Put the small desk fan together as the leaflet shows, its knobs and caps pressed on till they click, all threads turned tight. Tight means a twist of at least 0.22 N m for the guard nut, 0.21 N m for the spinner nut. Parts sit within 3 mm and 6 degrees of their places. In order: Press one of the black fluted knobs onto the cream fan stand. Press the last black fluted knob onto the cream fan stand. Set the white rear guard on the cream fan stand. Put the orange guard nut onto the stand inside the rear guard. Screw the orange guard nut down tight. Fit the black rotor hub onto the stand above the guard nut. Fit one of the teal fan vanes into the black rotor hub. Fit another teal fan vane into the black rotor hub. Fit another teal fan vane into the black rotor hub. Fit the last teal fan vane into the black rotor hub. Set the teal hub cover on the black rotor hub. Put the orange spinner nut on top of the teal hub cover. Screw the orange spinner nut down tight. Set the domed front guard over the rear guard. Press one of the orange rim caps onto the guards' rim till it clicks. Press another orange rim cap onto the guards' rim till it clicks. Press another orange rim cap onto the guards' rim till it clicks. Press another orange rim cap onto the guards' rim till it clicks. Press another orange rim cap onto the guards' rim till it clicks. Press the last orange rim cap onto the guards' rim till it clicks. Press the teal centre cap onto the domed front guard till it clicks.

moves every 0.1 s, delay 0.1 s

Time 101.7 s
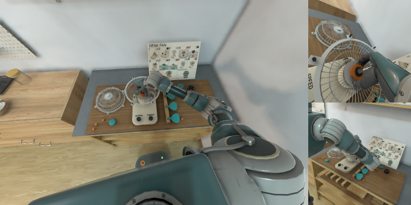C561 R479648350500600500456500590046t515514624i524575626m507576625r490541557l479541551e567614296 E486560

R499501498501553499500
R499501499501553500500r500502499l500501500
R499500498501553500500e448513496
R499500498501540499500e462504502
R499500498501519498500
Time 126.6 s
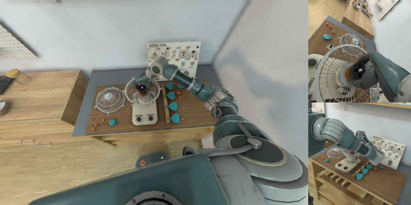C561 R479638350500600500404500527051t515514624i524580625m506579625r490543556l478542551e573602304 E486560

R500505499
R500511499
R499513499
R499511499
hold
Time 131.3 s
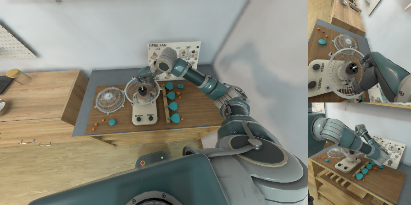C561 R490621342500600500415500552034t515513612i515580612m506543575r490541566l479540559e584597301 E486560

R521505479500517500500t502513494i502490496
R521506479500518499500i501491499
R522508479500518499500t501507499i501494499
R522509479500517500500
R522509479500517500500t500500499i501495498m500500499r500500499
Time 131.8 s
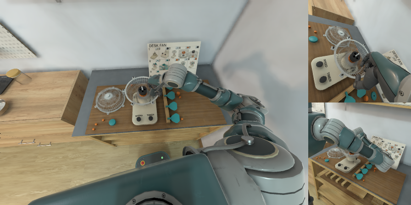C561 R502624331500600500436499577015t517526606i517568607m506543575r490541566l479540559e595598290 E486560

R522513479500518500500t499495500i500498500m500500499r500500501e519496479
R521518479500518499500t500500501m500501500
R521528479500517499500t500504499i500497499m500500499r500499500
R521536480500517500500t501515496i502488495m500500497r500500497l500500498
R519542481500515500500t501502500i500500501m500500501r500500499l500500501
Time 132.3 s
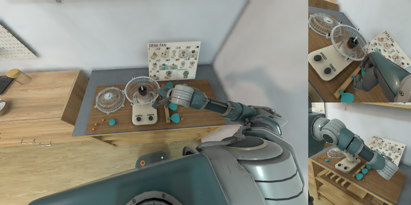C561 R514637321499600500465500594009t517529605i518562606m506544573r490540565l479540559e603598277 E486560

R517545483500513499500t500499501r500500501
R515547485500512499500m500500502l500500501
R514545486500511499500r500500501
R512539487500510500500
R510532489500508500500e501505486
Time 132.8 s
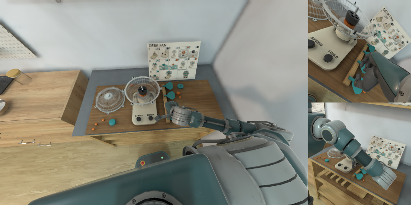C561 R522660314500600500486500599011t517528606i518566608m506543574r490540566l478540559e605603264 E486560

R506523492501506500500e500503492
R504514495501504499500e500502495
R501507497e500500497
R500502499e501499499
hold
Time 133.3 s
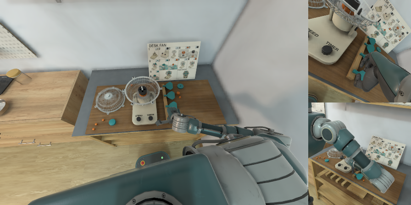C561 R525668312500600500493500600011t517528606i518566608m506543574r490540566l478540559e605605262 E486560

hold
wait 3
R499500500
hold
hold
hold
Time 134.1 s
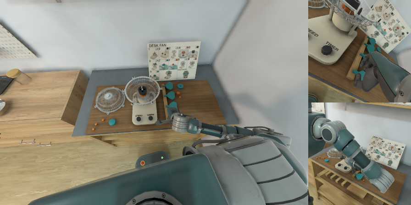C561 R525668312500600500493500600011t517528606i518566608m506543574r490540566l478540559e605605262 E486560

R500508501
R501516502
R501519501
R500518500500500501500
R500514499
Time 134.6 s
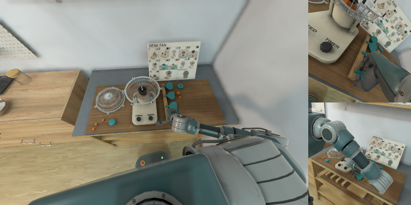C561 R525675313500600500493500600011t517528606i518566608m506543574r490540566l478540559e604607260 E486560

R500509499
R499504499
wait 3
Rt500499501i499501501
hold
Ri500502501
Rt501499501
Rt501502501i500499502
R500501499t500504501i500496501
R500500499
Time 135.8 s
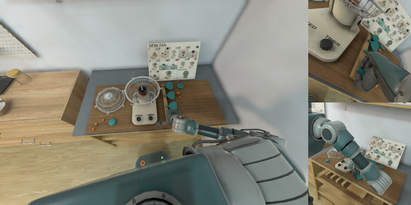C561 R525677313499600500493499600011t517529606i518565607m506543574r490540566l478540559e603607260 E486560

Rt500504500i500495500
Ri500495500
Ri500495500
Rt500502500i500495500
Rt500503500i500495500
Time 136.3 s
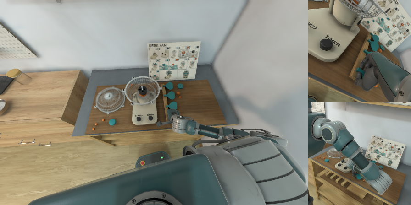C561 R525677313499600500493500600003t517533607i518559608m506543574r490540566l478540559e603607260 E486560

Rt500502500i500495500
Rt500501499i500498499r500500499
Rt501504497i501496497m500500497r500500497l501500498
Rt501507495i501494495
R499500498i501494496m500500497r500500497l501500497
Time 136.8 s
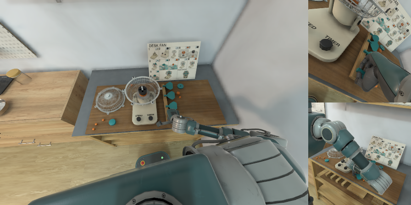C561 R525677313499600500493500600001t518534606i519557607m506543572r490540564l479540558e603607260 E486560

R499497498t501507497i502492497m500500497r500500497
R499493499i501492497m500500497l500500498
R498484500m500500497r500500497l500500498
R496474501m500500497l500500498
R491463507m500500497r500501497l500501498
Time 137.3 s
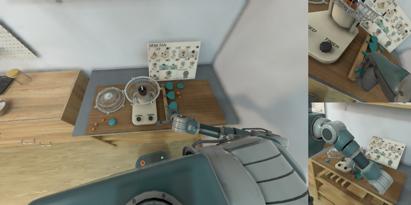C561 R524669314499600500493500600001t518534606i518557608m506543567r490540560l479540554e604606261 E486560

R486456512
R481453517m500500497r500501498l500501498e489503524
R478454519500501499500e483507529
R476455521m500501498r500501498l500501498
R475457522
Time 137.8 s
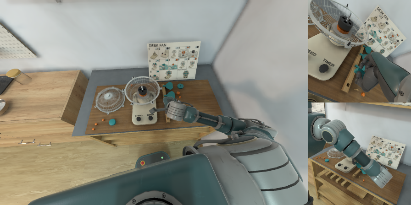C561 R515647323500600500493500600001t518534606i518557608m506544563r490541557l478541552e596609274 E486560

R472461525
R469465527r500501499
R466471530500501500500
R464476532e458500536
R463481533e459496534
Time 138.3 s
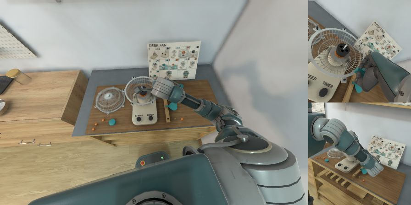C561 R499629338500600500494500600001t518534606i518557608m506544563r490542556l478542551e575613293 E486560

R465487532
R472499525
R480510517
R490515508
R497513501
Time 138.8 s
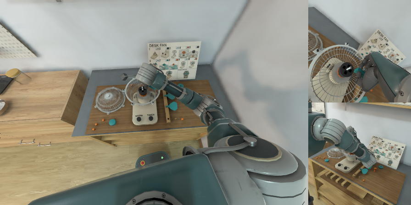C561 R486630350500600499494501600001t518534606i518557608m506544563r490542556l478542551e562612300 E486560

R500510498
R499507498
R499504499
R499503499
hold
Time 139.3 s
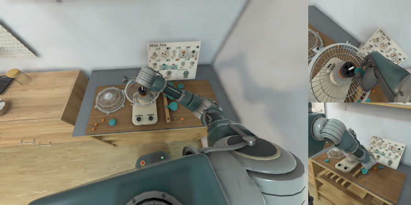C561 R486634350500600500494500600001t518534606i518557608m506544563r490542556l478542551e562614299 E486560

R499501499
R499500499
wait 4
R500500498
hold
hold
Rt500507497i502492495m500501500r499501500
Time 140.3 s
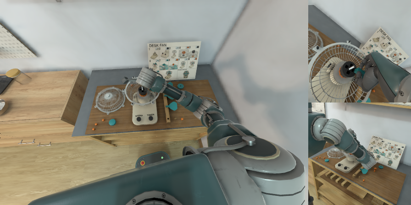C561 R486634350500600500494500600001t518534606i518557608m506544563r490542556l478542551e562614299 E486560

hold
hold
R498503501500499500500
R498508504500498500500
R498510503500498500500
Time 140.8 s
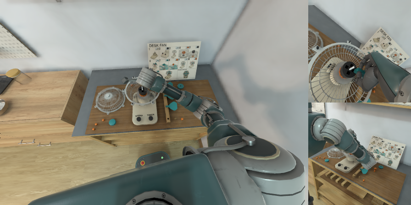C561 R486636351500600500493500600001t517534606i519556608m506545563r490543556l478542551e562614298 E486560

R499510500
hold
hold
hold
hold
hold
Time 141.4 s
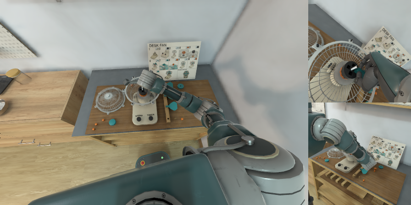C561 R486639351500600500492500600001t517534606i519556608m506545563r490543556l478542551e563615298 E486560

R499503499
R499507499
R499508498
R500506499
hold
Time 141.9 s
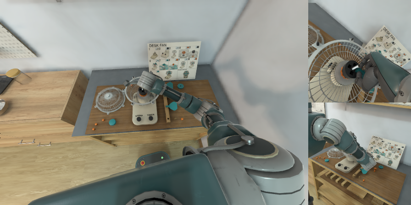C561 R486641351500600500492500600001t517534606i519556608m506545563r490543556l478542551e563615297 E486560

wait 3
R500501499
hold
hold
R500500499t501503499i500496498
R500499499t500500501i500499500
Rt500499500i500501500
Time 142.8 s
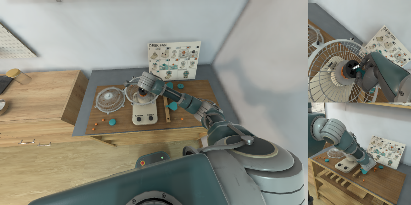C561 R486641351500600500492500600002t518534606i519556607m506545563r490543556l478542551e563615297 E486560

Rt499498500i500502500
R500499499t500498499i500503499
R499498499t500497500i500503500
R499497499t500495500i499506500m500499504r500498503l501498502
R498496499t500497500m500498507r501497504l501497503
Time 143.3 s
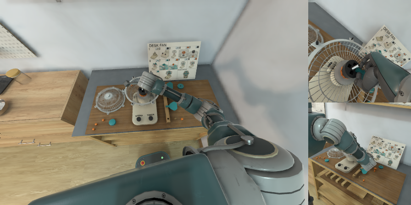C561 R486641351500600500492500600007t518531606i519560607m506545563r490543556l478542551e563615297 E486560

R499493498t500499500i499504500m500498507r500500505l501498505
R499490498m500500506r500500503
R499486499i499501500m500500505r500500502l500500503e500493507
R499484499r500500502
R499480499r500500502l500500502
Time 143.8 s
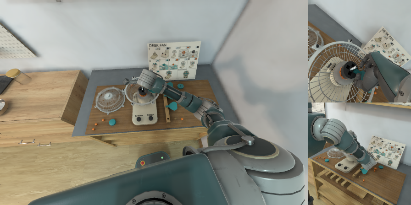C561 R486636351500600500492500600010t518529606i518565607m506543573r490541562l479539557e563613299 E486560

R499477498r500500502
R499480498r500500502l501500502
R499485499r500500502
R499491499
Rr500499501l500500501
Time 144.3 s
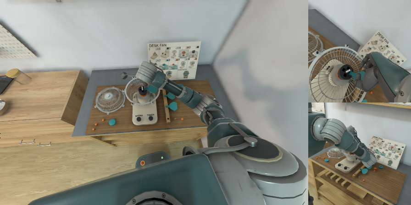C561 R486627351500600500492500600010t518529606i518565607m506543574r490541565l479539559e561611302 E486560

Rr500499501
hold
hold
B502506497
B504517493
B508530488
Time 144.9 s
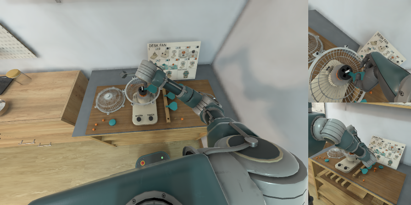C561 R485626351499600500492500600010t518529606i518565607m506543574r490540566l479539560e559611302 E486560

B510541484
B513550481
B515557478
B516561476
B516562476
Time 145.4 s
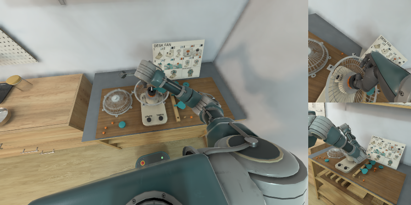C561 R485626351500600500492500600010t518529606i518565607m506543574r490540566l479539560e560611302 E486560

B516560477
B515556478
B513549480
B511541484
B508530488
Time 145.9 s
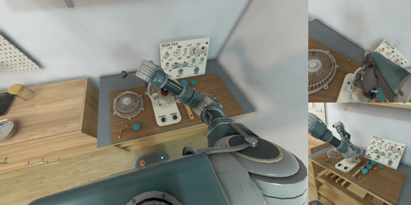C561 R486626351500600500492500600010t518529606i518565607m506543574r490540566l479539560e562611302 E486560

B505519492
hold
hold
R503499499t500499500i500501500 B500500500
R510496498
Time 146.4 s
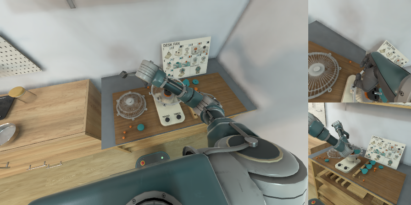C561 R486626351500600500492500600011t518529606i517565607m506543574r490540566l479539560e561611302 E486560

R518494497500499500500
R533497495500498500500
R547501493500497500500
R553504493500497500500
R552506493500497500500
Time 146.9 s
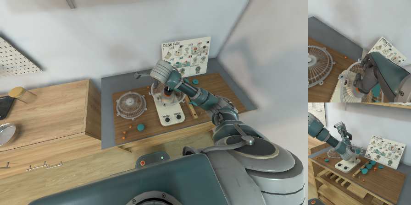C561 R506626349500600500488500599012t518528606i518566607m506543574r490540566l479539560e581608294 E486560

R551507493500497500500
R551507493500497500500e553471467
R552507493500497500500
R553508494500497500500
R553508493500497500500
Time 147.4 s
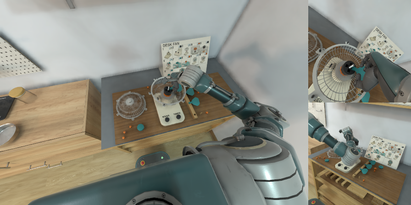C561 R534630347499600500482500598012t518528606i518566607m506543574r490540566l479539560e607592276 E486560

R552508493500497500500
R551512494
R548517495500498500500
R538528495500497500500
R528539496
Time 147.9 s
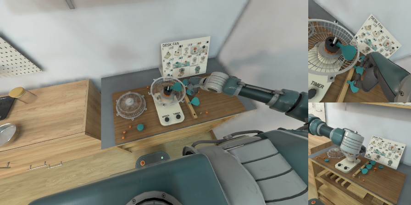C561 R560640345500600500477500597012t518528606i518566607m506543574r490540566l479539560e620558267 E486560

R520547497500499500500
R514549497500499499500
R508544497
R505536497
R503525498
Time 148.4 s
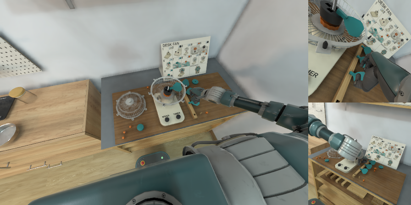C561 R567663343500600500476500597012t518528606i518566607m506543574r490540566l479539560e619574263 E486560

R502516499
R501507499
hold
R499499499
hold
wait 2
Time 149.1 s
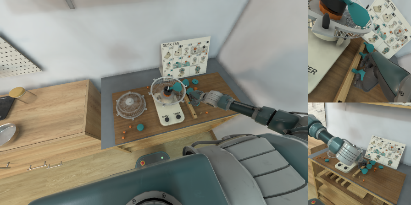C561 R568668344500600500476500597012t518528606i518566607m506543574r490540566l479539560e618578263 E486560

hold
R498499499
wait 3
R498507501500499500500
R497515503
R498519502
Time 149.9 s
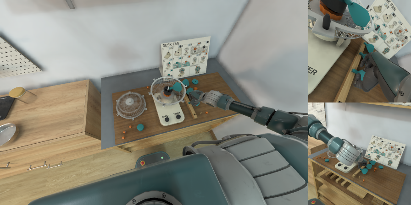C561 R567670344500600500475500597012t518528606i518566607m506543574r490540566l479539560e617582263 E486560

R499519501
R499515499
R499509499
R500504499
hold
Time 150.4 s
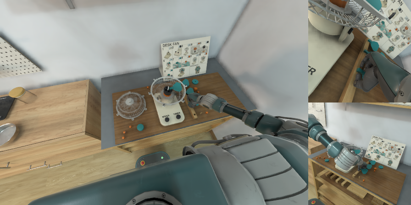C561 R567677345500600500475500597012t518528606i518566607m506543574r490540566l479539560e614588262 E486560

hold
Ri500501501
hold
Ri499501502
hold
Rt499500501
hold
Ri499502502e502491507
Re503485513
Ri499502502e502485514
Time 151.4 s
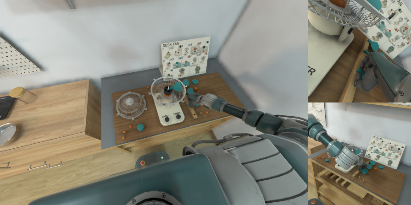C561 R567677346500600500475500597011t517528607i517565607m506543574r490540566l479539560e615585265 E486560

Re502485513
R501502498i499503502e501486512
Re500488511
Rt499500500e500489510
R501502498e500490509
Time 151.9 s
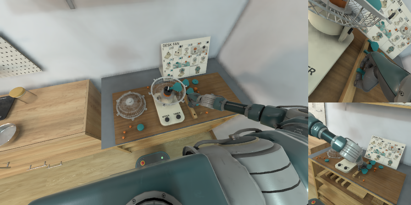C561 R567677346500600500475500597011t517528607i517565608m506543574r490540566l479539560e616578272 E486560

Ri499503502e499492509
Re499491509
Rt500499500i499504502e499491509
Re499492508
R502502498e498493508
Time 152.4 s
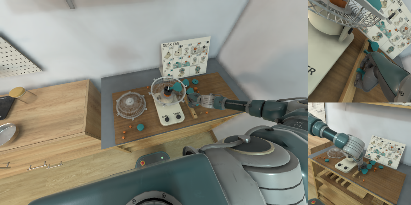C561 R567677345500600500475500597012t517528606i517566607m506543574r490540566l479539560e615573276 E486560

Rt501500500e498492508
Re498493508
R501502498e498493508
Re497494509
Re497493509
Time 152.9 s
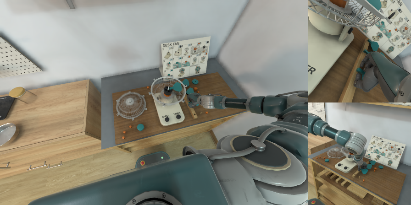C561 R567677345500600500475500597012t517528606i517566607m506543574r490540566l479539560e614569280 E486560

hold
hold
hold
R502501498t500505500i500496501
R502500498
Ri501495500
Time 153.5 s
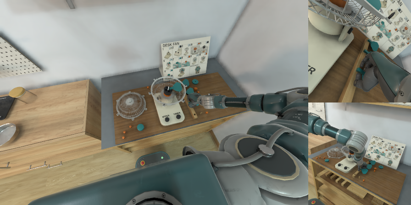C561 R567677345500600500475500597008t518531606i518564608m506543574r490540566l479539560e614568281 E486560

Ri501495500
R500500497t500501500i501495500
Rt500501500i500495500
Rt500502500i500495500
Rt500503500i500495500
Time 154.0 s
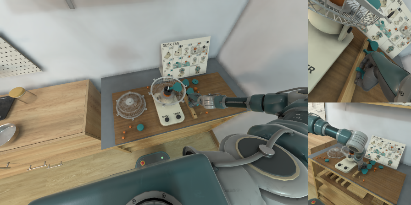C561 R567677345500600500475500597002t517534607i518558608m506543574r490540566l479539560e614568281 E486560

Rt500502500i500501500
Rt500501498i500498498l500500499
Rt501504497i501495497m500500497r500500497l500500497
Rt501506496i502492496l501500497
R499497498m500500497r500500497
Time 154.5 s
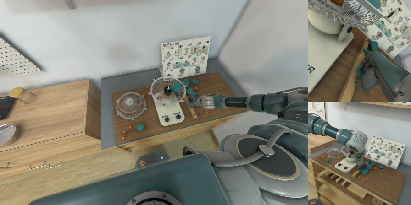C561 R567677345500600500475500597000t518535605i519558607m507543572r490540564l479539557e613568281 E486560

R499493498i501492496m500500497r500500497l501501497
R499483498m500500497
R499472498500501500500m500500497r500500497
R498459499500502500500m500500497r500500497l500500498
R496450500500503501500
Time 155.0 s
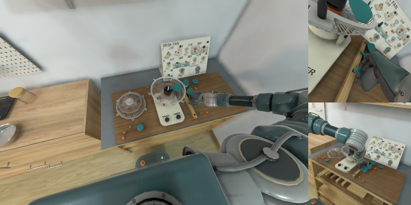C561 R567666345500600500476500597001t518535606i518557607m507543568r490540560l479540554e617562276 E486560

R493446499500506501500t500507497m500500497r500501497l500500498
R489447498500509500500
R485453498500513500500
R482460499500517500500m500501498r499501499l500501499
R481468500500519500500
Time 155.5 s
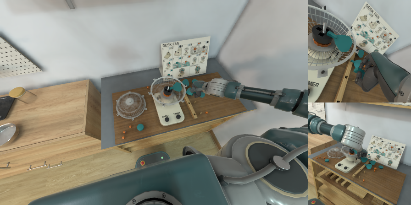C561 R561638345500600500500500600001t518535606i518557608m507544564r490541557l479540552e620557269 E486560

R481473499500519500500
R481479499500519500500m500501499r500502499l500501499
R481483499500519500500e489501527
R481488499500519499500e487499530
R481492499500519499500
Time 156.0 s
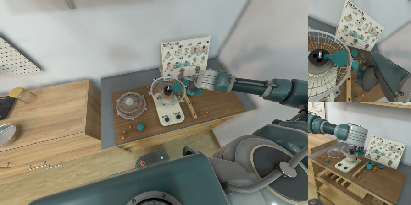C561 R551629344500600500535500594001t517535606i518557608m507545563r490543556l478542551e615558281 E486560

R481496498500519500500
R481496498500518500500
R481497498500518500500
R481497499500519500500
R481497499499519499500
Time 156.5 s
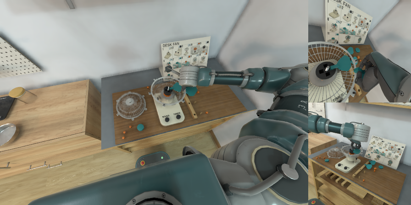C561 R543627344499600501562500578001t517535606i518557608m507545563r490543556l478542551e604560297 E486560

R481497499499519499500
R481497498500518500500e475502524
R481497498500518500500
R481497498500519500500
R481498498500519500500e474503519
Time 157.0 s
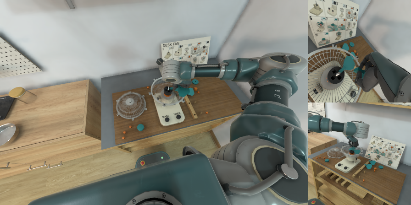C561 R533626343500600500585500552001t517535606i518557608m507545563r490543556l478542551e590562310 E486560

R481499498500518500500e475496518
R482500499500518500500e474493517
R485507499500515500500e479495513
R489513499500511500500e482496510
R495515498500506500500e488498506
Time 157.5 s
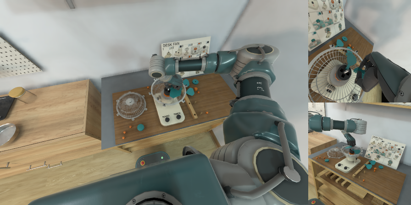C561 R525629343500600500597500525001t517535606i518557608m507545563r490543556l478542551e578560318 E486560

R498513498e494499503
R499510499e498501501
R500506499t501506498i502492496
R500504498
R499502499
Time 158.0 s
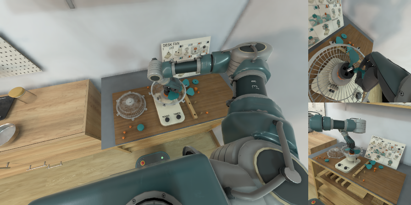C561 R525634343500600500597500523001t518535606i519557608m507545563r490543556l478542551e576560319 E486560

R499501499
R499501499
hold
hold
hold
R499502499500499500500
